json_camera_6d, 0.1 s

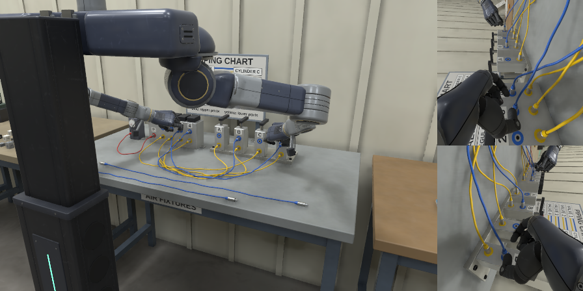R 245 -4 1293, 32 38 87, -91 -14 39, 14, tips 17 27 107, 17 67 108, 7 44 74, -10 40 66, -21 39 59. L -194 -70 1478, 42 39 82, -90 7 44, 13, tips 17 -27 107, 17 -67 108, 7 -43 71, -10 -40 64, -21 -39 59. Base. Camera 1366, 0 -94 -33
{"right": {"position": [0.245, -0.004, 1.293], "rotation": [-0.269, 0.915, -0.300, -0.910, -0.139, 0.391], "gripper": 0.014, "thumb": [0.017, 0.027, 0.107], "index": [0.017, 0.067, 0.108], "middle": [0.007, 0.044, 0.074], "ring": [-0.010, 0.040, 0.066], "little": [-0.021, 0.039, 0.059]}, "left": {"position": [-0.194, -0.070, 1.478], "rotation": [-0.115, 0.920, -0.375, -0.898, 0.065, 0.435], "gripper": 0.013, "thumb": [0.017, -0.027, 0.107], "index": [0.017, -0.067, 0.108], "middle": [0.007, -0.043, 0.071], "ring": [-0.010, -0.040, 0.064], "little": [-0.021, -0.039, 0.059]}, "base": [0.000, 0.000, 0.000]}

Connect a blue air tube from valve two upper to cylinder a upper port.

{"right": {"position": [0.235, -0.011, 1.269], "rotation": [-0.305, 0.909, -0.284, -0.887, -0.163, 0.433], "gripper": 0.012, "thumb": [0.018, 0.028, 0.106], "index": [0.018, 0.066, 0.107], "middle": [0.007, 0.044, 0.074], "ring": [-0.010, 0.040, 0.066], "little": [-0.021, 0.039, 0.059]}, "left": {"position": [-0.213, -0.080, 1.465], "rotation": [-0.080, 0.915, -0.396, -0.922, 0.083, 0.379], "gripper": 0.012, "thumb": [0.018, -0.028, 0.106], "index": [0.017, -0.066, 0.108], "middle": [0.007, -0.043, 0.074], "ring": [-0.010, -0.040, 0.065], "little": [-0.021, -0.039, 0.060]}, "base": [-0.001, 0.000, 0.000]}
